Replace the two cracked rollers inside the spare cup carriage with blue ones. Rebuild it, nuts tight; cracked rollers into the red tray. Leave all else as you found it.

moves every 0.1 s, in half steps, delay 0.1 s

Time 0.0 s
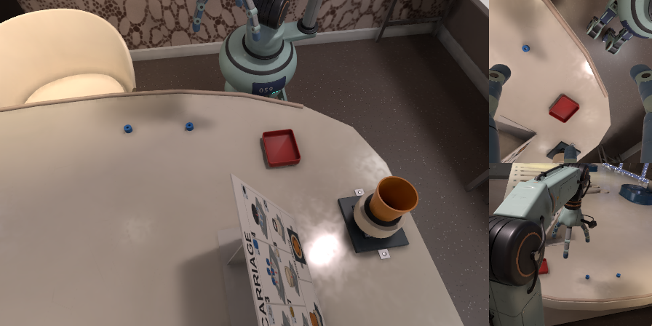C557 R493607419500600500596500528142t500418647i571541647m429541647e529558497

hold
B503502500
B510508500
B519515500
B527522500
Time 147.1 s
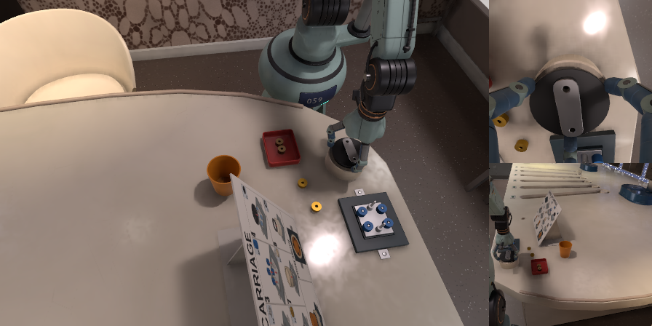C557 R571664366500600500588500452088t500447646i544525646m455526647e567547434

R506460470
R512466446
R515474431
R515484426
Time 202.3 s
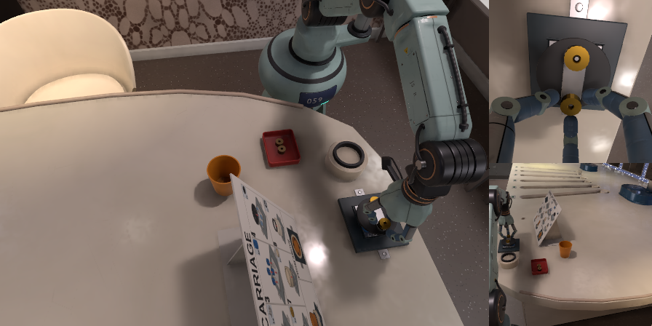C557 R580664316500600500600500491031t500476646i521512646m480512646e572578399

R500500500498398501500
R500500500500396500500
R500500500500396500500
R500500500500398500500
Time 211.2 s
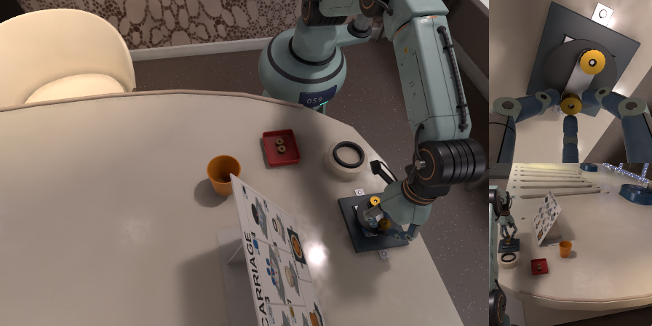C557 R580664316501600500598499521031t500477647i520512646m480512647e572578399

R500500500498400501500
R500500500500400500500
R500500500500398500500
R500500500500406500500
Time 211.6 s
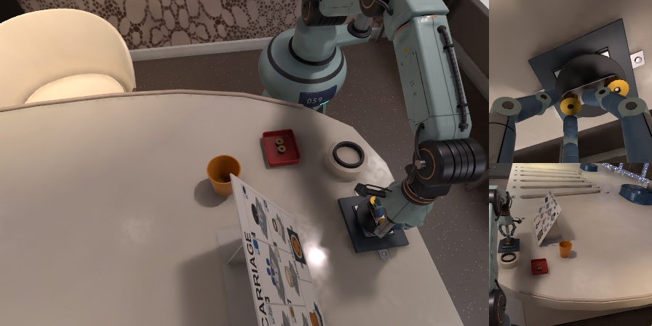C557 R580664316500600500555500583031t500477647i520512646m480512647e572578399

R500500500500440500500
hold
hold
Rt500506500i496498500m504498500
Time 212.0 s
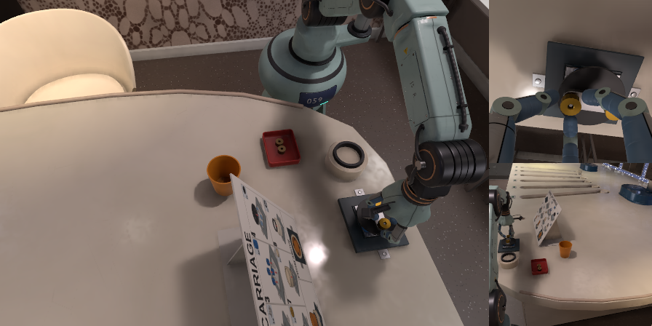C557 R580664316500600500522500598031t500477647i520512646m480512647e572578399

hold
Rt500506500i496498500m504498500
Ri496497500m504497500
Rt500500499i496497500m500499500
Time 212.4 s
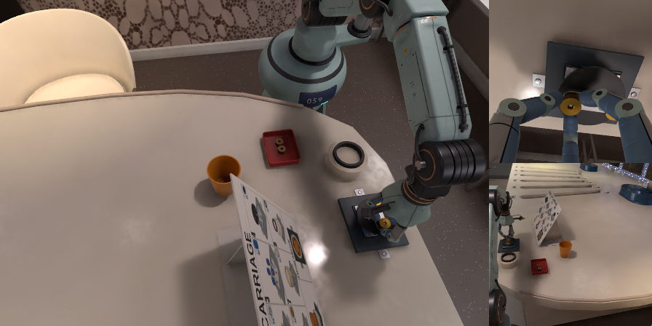C557 R580664316500600500522500597022t500482647i517510647m483510647e572578399

Rt500505498i496497498m505497498
Rt500511495i490494494m512493494
Rt500513494i487493492m515492492
R500500500500506500500i488493493
R501500502500544500500t500511495m513492493
R501500502500584500500
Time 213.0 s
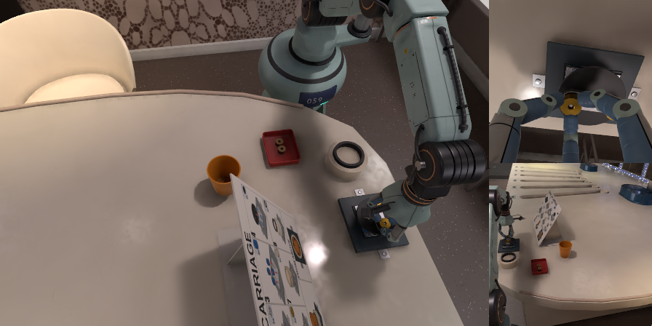C557 R580664316501600500529500596019t500483646i515509646m484510646e572578399

R500500500500600500500t500512495i487493493m513491492
R500498500500604500500t500513494i485492492m515490491
R500498500500606500500t500515493i483491491m517489490
R500500500500604500500i483490490
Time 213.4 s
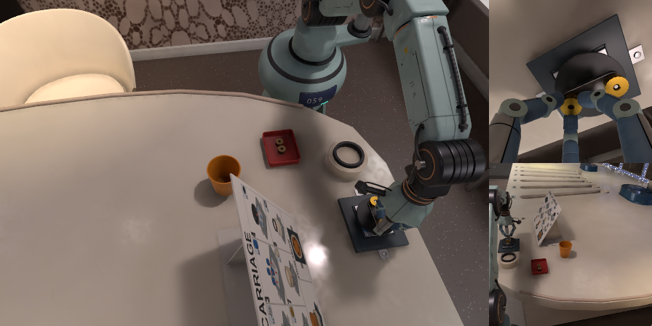C557 R580664316500600500582500558019t500483646i515509646m484509646e572578399

R500500500500606500500
R500498500502606499500m518489489
R500500500502604499500
R500500500500604500500
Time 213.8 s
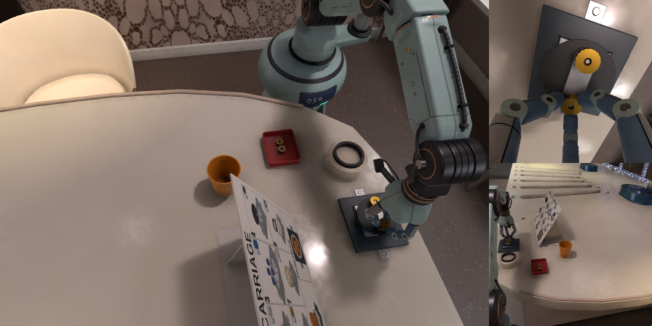C557 R580664316500600500596500473019t500484646i515509646m485509646e572578399

R500498500500606500500
R500498500499606498500
R500500500499604498500
R500500500500606500500
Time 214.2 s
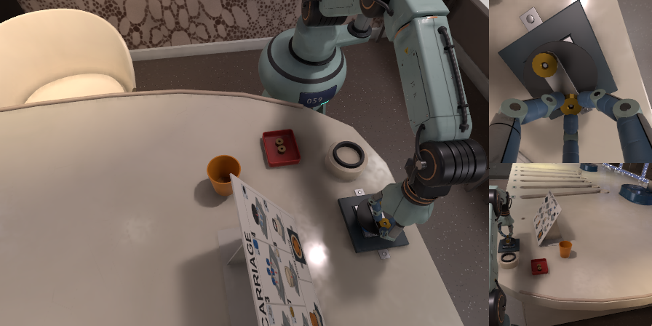C557 R580664316500600500556500417019t500483646i515509646m485509646e572578399

R499498498500604500500
R499500498500604500500
R499500498500604500500
R500498500499606498500
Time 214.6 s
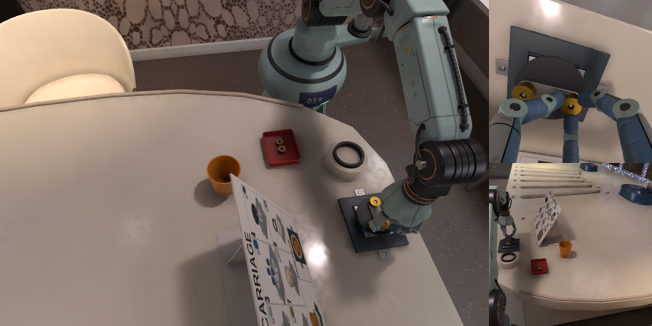C557 R580665316500600500480500402019t500483646i516509646m485509646e572578399

R498500501499604498500
R498500501500604500500
R498498501500606500500i482491490m516488490
R498500501500606500500
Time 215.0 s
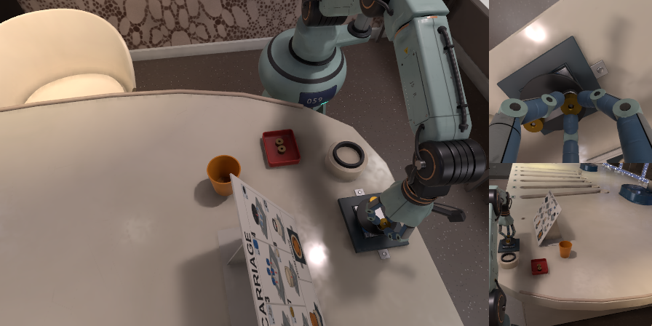C557 R580665316500600500411500455019t500483646i516509646m485509646e572578399

R498500501500606500500
R498500501500604500500
R498500501500602500500
R498498501500604500500
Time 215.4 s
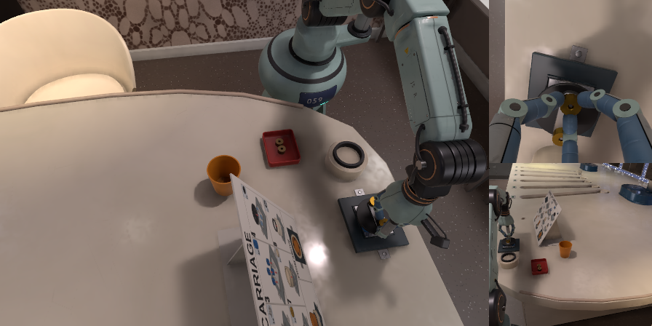C557 R580665316500600500405500533019t500483647i515509646m484508646e572578399

R498498501502606499500
R498500501500598500500
R498500501500562500500m518490490
R501498502500522500500
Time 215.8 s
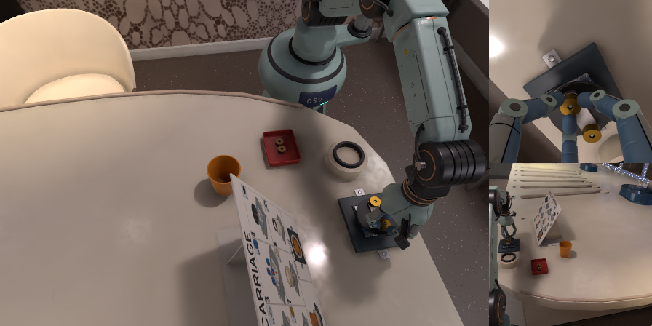C557 R580665316500600500447500585019t500483647i514509646m484508646e572578399

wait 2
Rt500512495i488492493m514493493
Rt500504498i496497498m505497498
Rt500499500i501501500m499500500
Rt500497500i502502500m497502500
R500500500t500495500i504502500m496503500
